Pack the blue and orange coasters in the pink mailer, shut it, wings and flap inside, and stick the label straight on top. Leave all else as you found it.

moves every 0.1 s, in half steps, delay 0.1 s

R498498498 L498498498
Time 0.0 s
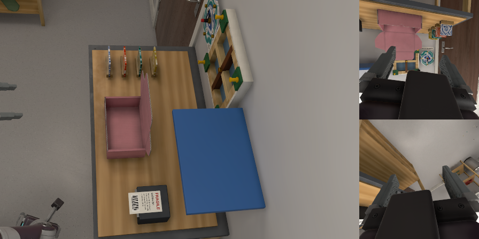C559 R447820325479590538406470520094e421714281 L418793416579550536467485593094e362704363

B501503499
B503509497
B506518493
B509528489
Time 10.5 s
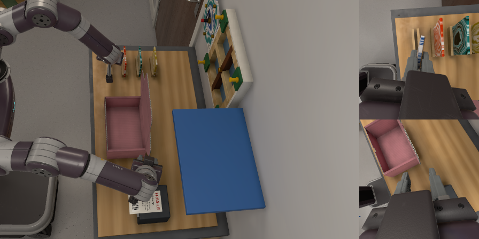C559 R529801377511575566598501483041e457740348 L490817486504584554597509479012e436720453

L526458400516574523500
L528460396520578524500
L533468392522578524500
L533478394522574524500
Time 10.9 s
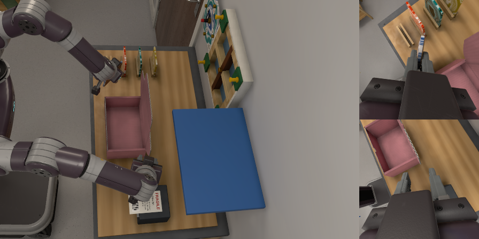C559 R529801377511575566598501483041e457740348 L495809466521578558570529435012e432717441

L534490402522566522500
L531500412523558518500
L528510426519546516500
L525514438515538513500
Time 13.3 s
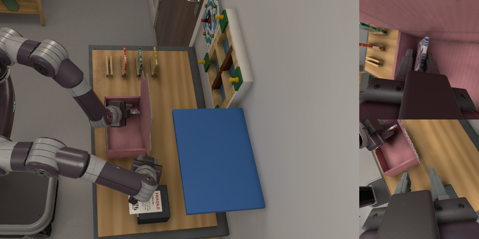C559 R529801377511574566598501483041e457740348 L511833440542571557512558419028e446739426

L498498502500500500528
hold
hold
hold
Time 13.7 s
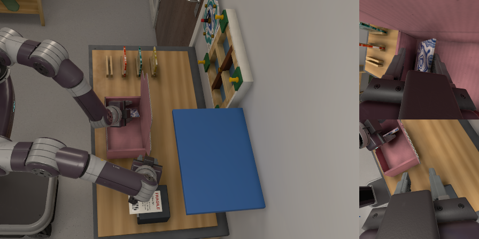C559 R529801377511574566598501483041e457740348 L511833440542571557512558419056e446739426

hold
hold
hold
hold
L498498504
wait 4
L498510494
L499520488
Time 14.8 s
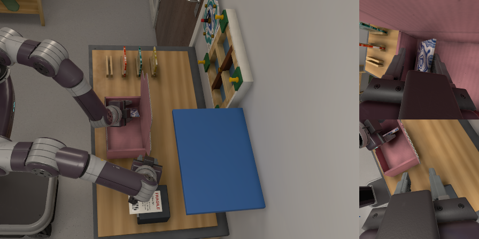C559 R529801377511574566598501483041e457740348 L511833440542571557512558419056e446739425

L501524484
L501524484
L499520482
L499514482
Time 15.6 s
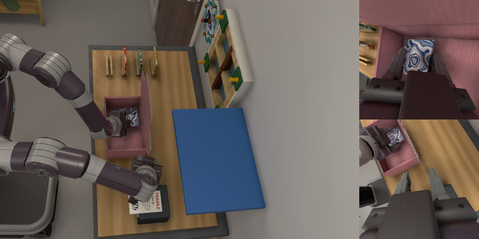C559 R529801377511574566598501483041e457740348 L512840432542571557512558419056e448745420

L497418512502504498500
L494410526506506496500
L495430534521516490500
L499460536533528485500
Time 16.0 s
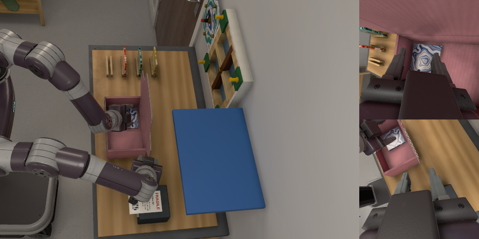C559 R529801377511574566598501483041e457740348 L512824435546568557510560421056e442734424

L501474542538544477500
L502476548532556473496
L497480558511562469500
L493484564488562471500
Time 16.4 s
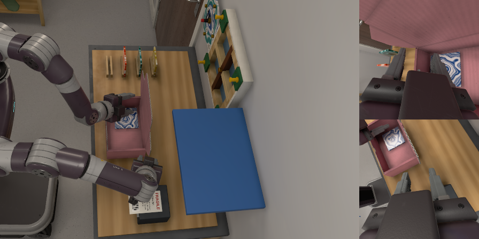C559 R529801377511574566598501483041e457740348 L512818444574544550498577436051e439731431

L489490565466558475500
L489492567445552480500
L486492571431548482497
L486492575427546486500
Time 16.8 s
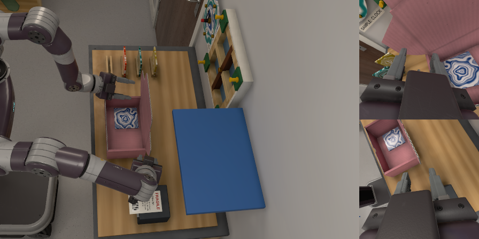C559 R529801377511574566598501483041e457740348 L511816458593537506482557420048e437729459

L486490577429548490500
L484490579442560495500
L481494585460574497497
L475502586487582507500
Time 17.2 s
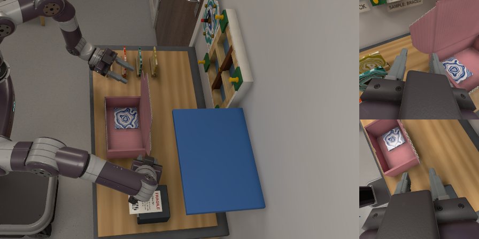C559 R529801377511575566598501483041e457740348 L508814473587524456451518415045e436739490

L473510586519586518500
L473516580544578526500
L478518574558562533500
L485516565561546535500
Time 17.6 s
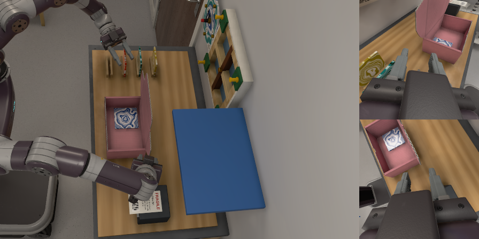C559 R529801377511575566598501483041e457740348 L503817490545543422411516457046e438747501

L489512557560532533500
L494508550552522528500
L497506542544514524500
L498504530533510519500
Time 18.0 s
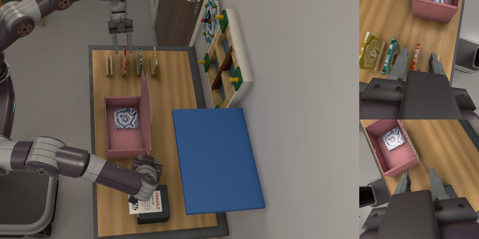C559 R529801377511575566598501483041e457740348 L501820502516577438402506482046e442748499

L498500520525508512500
L499498510515506507500
hold
hold
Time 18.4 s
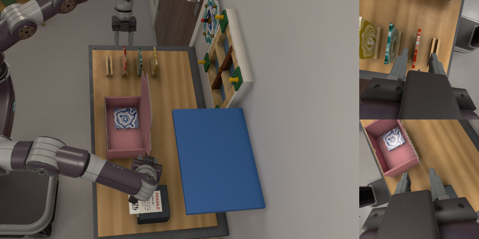C559 R529801377511575566598501483041e457740348 L501820506506586450401500487046e444749497

hold
hold
L498498496
L498498494
L498498494
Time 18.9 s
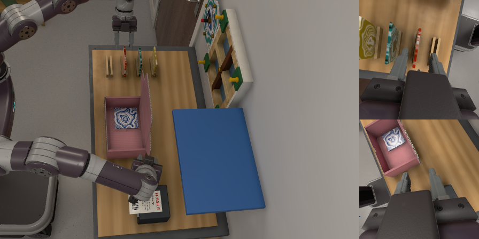C559 R529801377511575566598501483041e457740348 L501820506506587450401500487046e444749497

hold
hold
hold
L503510490
L507522483
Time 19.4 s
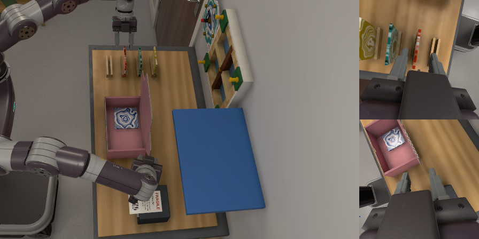C559 R529801377511575566598501483041e457740348 L501821505506587450401500487046e444749497

L508534477
L504536474
L502536476
L500528480500500498482
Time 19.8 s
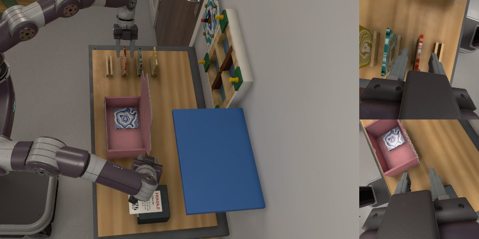C559 R529801377511575566598501483041e457740348 L503829500506587450401500487046e446751495

L499516488
hold
hold
L498498498502500500472
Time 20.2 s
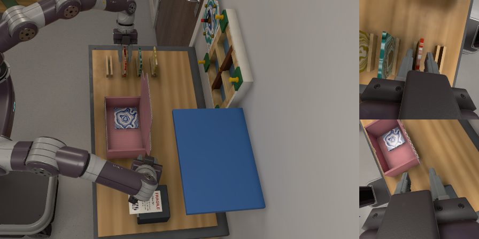C559 R529801377511575566598501483041e457740348 L503831499507586450401500487028e446752494

hold
L498498498500500500500
hold
hold
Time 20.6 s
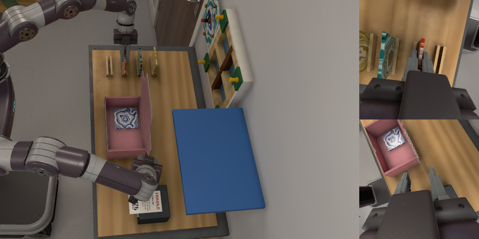C559 R529801377511575566598501483041e457740348 L503831499506587450401500487011e446752494

hold
L498478498
L498458496
L498444480500502500500
L495442457498504502500
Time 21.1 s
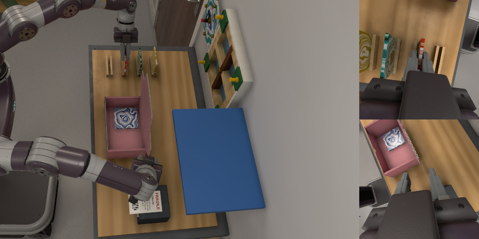C559 R529801377511575566598501483041e457740348 L503826498506587451401500487011e445747493

L499444432490492503500
L503450414480476502500
L506452402472458502500
L506452398468446503500
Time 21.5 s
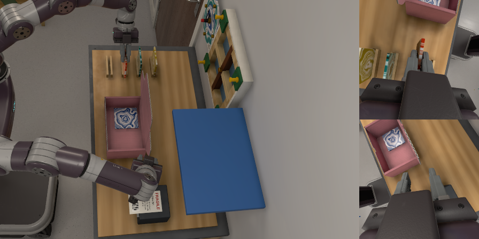C559 R529801377511575566598501483041e457740348 L504816484511582444403497478011e442736486

L509452392463434507500
L511454385463426513500
L511462383464424519500
L510472380466424523500
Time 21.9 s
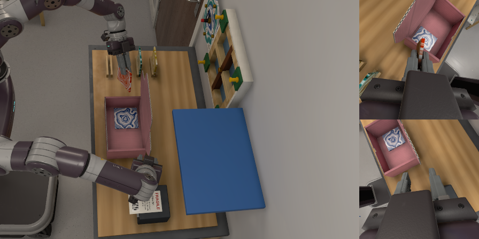C559 R529801377511575566598501483041e457740348 L506807461535569436425480437011e434723475

L509484382470430526500
L507494382474432528500
L507506386478440528500
L503514386480446528500
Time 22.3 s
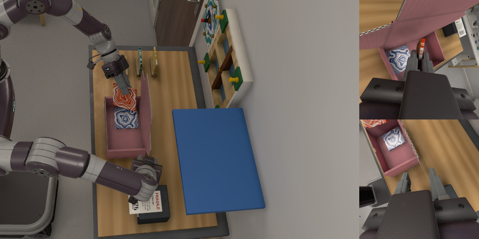C559 R529801377511575566598501483041e457740348 L508805437553565446469455416011e430717459

L502520396484454525500
L499522410486462521500
L500520430489472517500
L500514452493482511500
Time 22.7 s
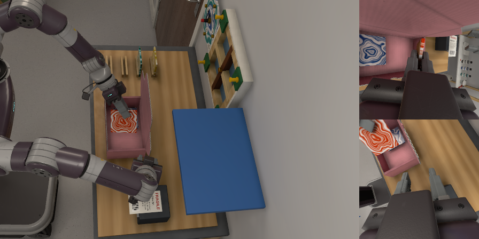C559 R529801377511575566598501483041e457740348 L509809416557570456504444417011e430717447

L498508474496490506500
L497502492498496502500
hold
hold
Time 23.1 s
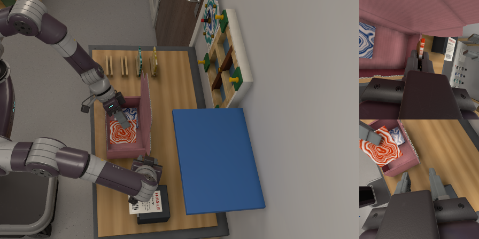C559 R529801377511574566598501483041e457740348 L509811411557571458512443419011e431718445

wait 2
L500498504
hold
L498498504
hold
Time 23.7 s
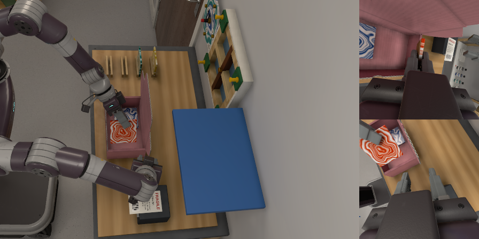C559 R529801377511574566598501483041e457740348 L509811412557571458512443419011e431718445

hold
hold
L506514504
L513532507
L518550505
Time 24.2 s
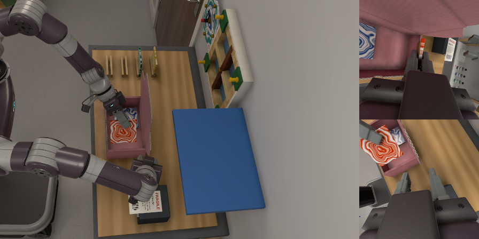C559 R529801377511574566598501483041e457740348 L510813412556571458512443419011e434721445

L518558501
L512564495
L507564491
L501552490
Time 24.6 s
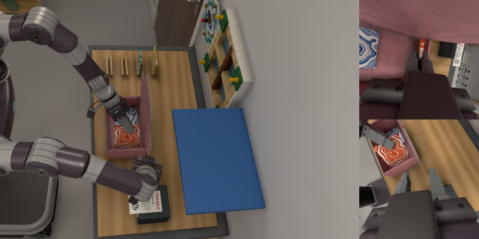C559 R529801377511575566598501483041e457740348 L514826412556571458512443419011e441730444

L498536494
L498520498
L498510500500500500517
hold
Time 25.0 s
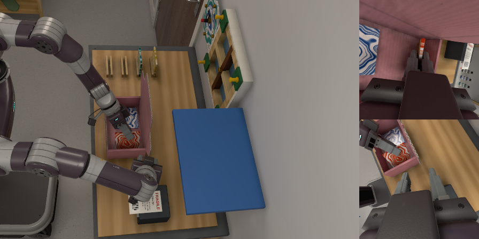C559 R529801377511575566598501483041e457740348 L514833411556571458512443419011e443735443

hold
L498498500
L498498500500500500528
hold
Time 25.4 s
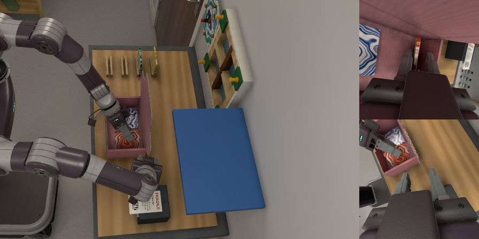C559 R529801377511574566598501483041e457740348 L514834411556571458512443419043e444735443

hold
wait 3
L495508508
L495518516
L494524520
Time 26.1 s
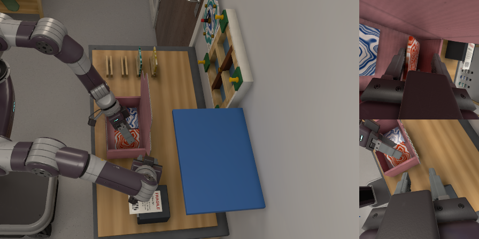C559 R529801377511574566598501483041e457740348 L514835412556571458512443419057e444736444

L497524518
L495520518
L494514520
L494508522
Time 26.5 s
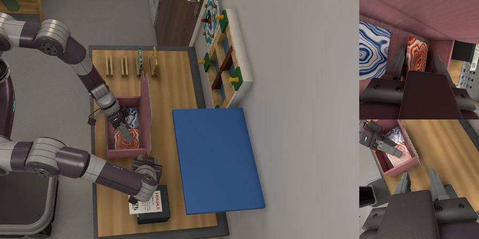C559 R529801377511575566598501483041e457740348 L514840415556571458512443419057e446739446

L494500522
L494478520
L497452512
L498422500500502498500
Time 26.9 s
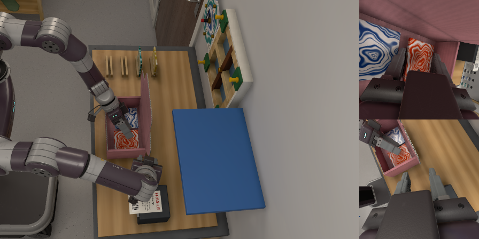C559 R529801377511575566598501483041e457740348 L513838419556571458512443419056e444736448

L498406498500502498497
L494420524502506494500
L490448555503512492500
L486468569503514490500
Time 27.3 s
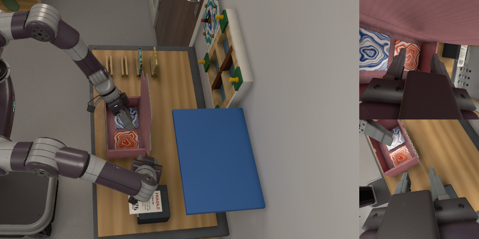C559 R529801377511574566598501483041e457740348 L512822422557570457508443418053e438725452

L487476567503512490500
L487478559503512490500
L487478557503512490497
L487478557503514490500
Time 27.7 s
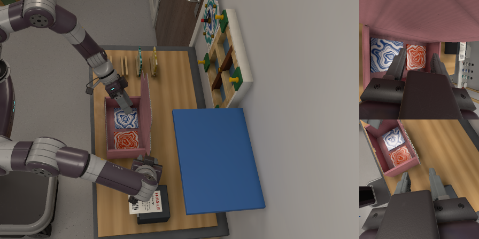C559 R529801377511575566598501483041e457740348 L510817436558566453496445417053e435722460

L486480555503514490500
L486482553505516490500
L488480553505516488500
L488480549505516488500
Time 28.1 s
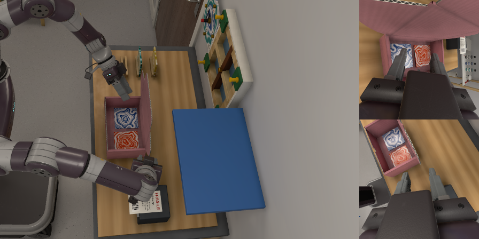C559 R529801377511575566598501483041e457740348 L508813447557563448482448417050e433721468

L490482545507518489497
L491484541507520489500
L493484542509520489500
L494480546511526487500
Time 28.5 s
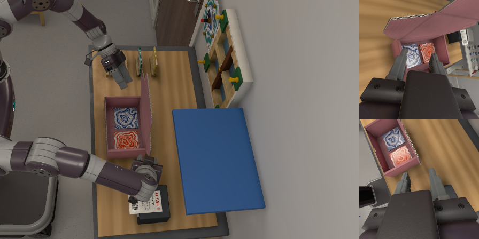C559 R529801377511575566598501483041e457740348 L506809457555561443467453418047e431722474

L498478552515536483496
L502478554522546480500
L508478553528552478500
L517480543532552480500
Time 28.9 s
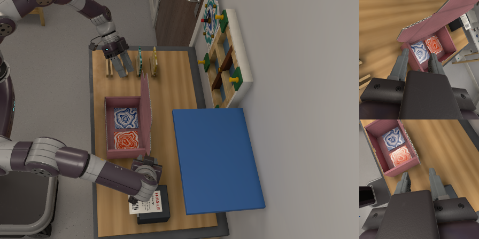C559 R529801377511575566598501483041e457740348 L507805467546562437440470426043e433725481

L524484532532550482497
L526488522529542484500
R496498500 L525490516525534488500
R491500507 L519492510519526489500
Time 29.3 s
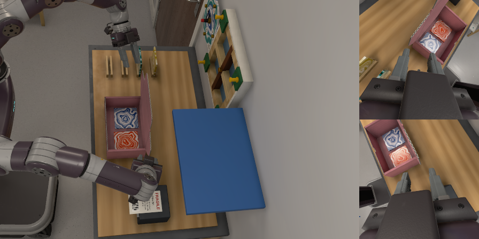C559 R529801377511575566598501483041e457740348 L512802474533571438416492447040e439730482

R487502515 L514494505513518493500
R489500511
R494498504
hold
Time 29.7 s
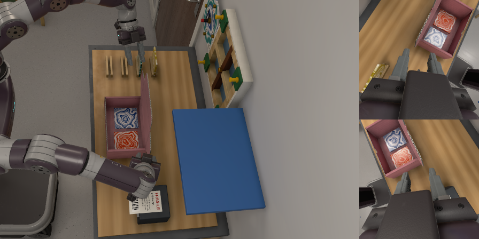C559 R528801379511575566598501483041e456738349 L514802475529574440410499456040e440731482

hold
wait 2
L498496498
hold
R498498498
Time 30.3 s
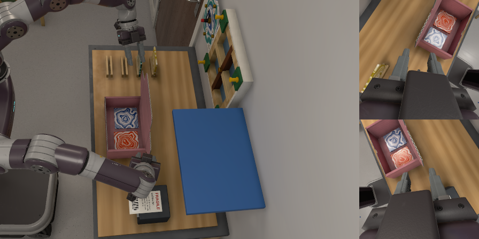C559 R528801379511575566598501483041e456738349 L514801475529574440410499456040e440731482

L496498498
hold
R500500502 L500500496
R503508510 L511508489
R508518521 L522518482
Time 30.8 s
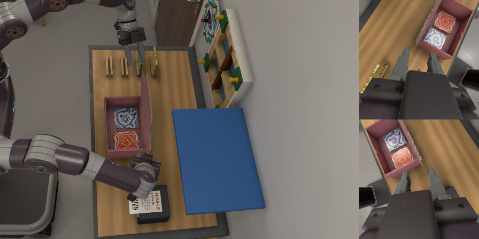C559 R528802380511575566598501483041e457739349 L515802474529574440410499456040e441732482

R510528529 L524528474
R506532531 L521534470
R502530528 L515534469
R500526524500500498495 L508530473500500498495
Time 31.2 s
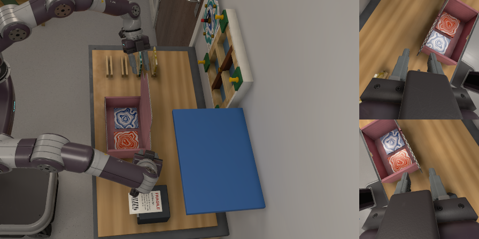C559 R530809386511575566598501483041e459743352 L520809468529574440410499456040e445736480

R493516515 L498516480
R484504505500500500495 L485504489502500500495
R478498500 L478496494
R478496498500502500495 L478498494500500500495
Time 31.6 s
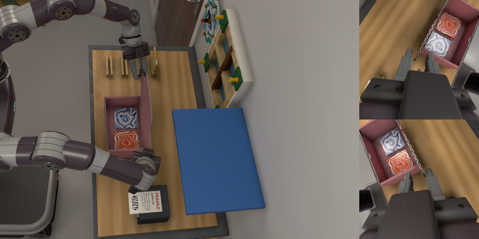C559 R528811388511574566599501483031e458741353 L518811466529575440410500456031e445735478

R482498501500508498500 L485498493498494498500
R486498503500516496495 L489498491500484496495
R482500505502526494500 L485498491500472494500
R476498504503536492495 L479498488501464492495
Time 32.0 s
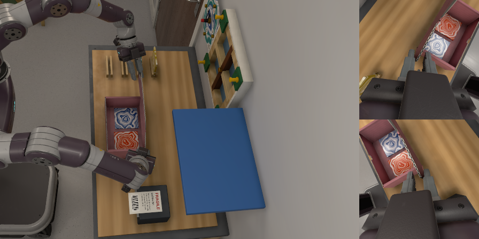C559 R525811389521573565596498472021e454734354 L516812464537574444416502446021e440730476

R471500506503546492500 L475498484499454490500
R469502508503554492495 L476500480497448488495
R469504512505558490500 L476504476497442488500
R469504514507560489497 L476504476497440488497
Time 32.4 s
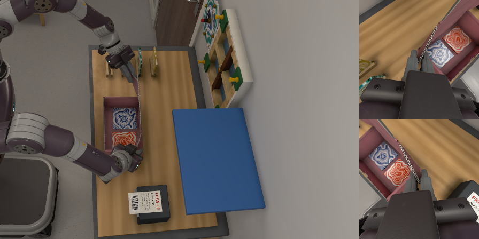C559 R520811391548569555579494439011e443723358 L511812461561569461441507420012e431721469

R471508514507558489500 L478504476495444488500
R475508514507556491497 L482504478493446485497
R477508516509552491500 L486506477493446485500
R481508516511552489500 L488504477491446485500
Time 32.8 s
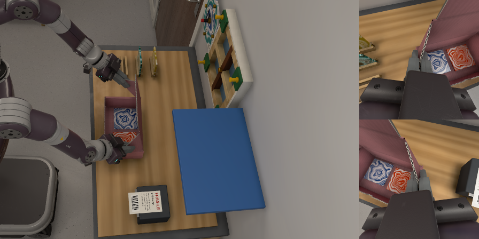C559 R515813394571561535549494413007e433722367 L507814456578561486477507403007e421723459

R482510519513554487500 L488506473489446485500
R484510519515556485500 L490508473487446481500e504522450
R483516515516548475500 L490516479490454471500e528530452
R481526507513532463500 L485524487495468459500
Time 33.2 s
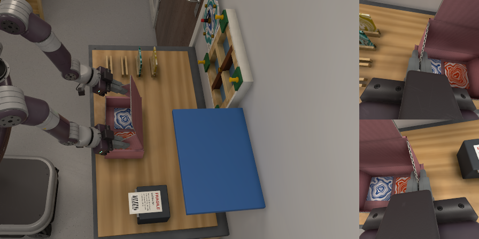C559 R511816399586549512513501401006e430728378 L505817451586549512514499401006e421728449

R480530498508514456500 L483528493504486456500
R486528495504500456500 L484526497508502456500
R491522493501492464500 L488520501509508465500
R495518492498490474500 L490516503510510477512
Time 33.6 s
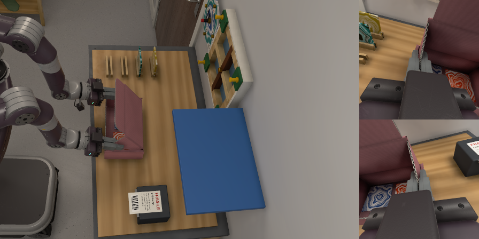C559 R508821399597522511511501401006e435743384 L502822450596522516517498401007e428743445

R497510492499494484500 L494508504507506487500
hold
R500500498 L488498499500502498500
L468496501500506500504
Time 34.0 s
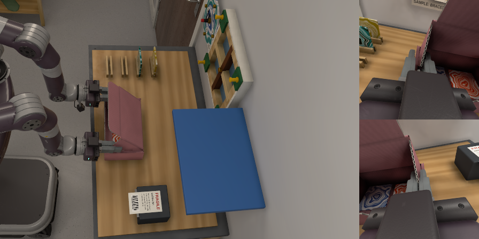C559 R507823398598515513513499401006e437747383 L500823451598516513513500401019e429747446

L452496500500516500500
L446494498500530500506
L446480498486536499500
L450456504466534501507
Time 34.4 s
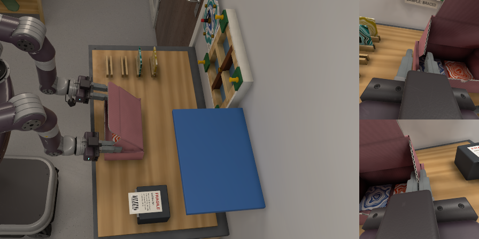C559 R507823398598515513513499401006e437747383 L490822451599516495496497400029e425744454

L465426507446534502500
L483398509434538499509
L504384502442552495500
L523382494462572493506
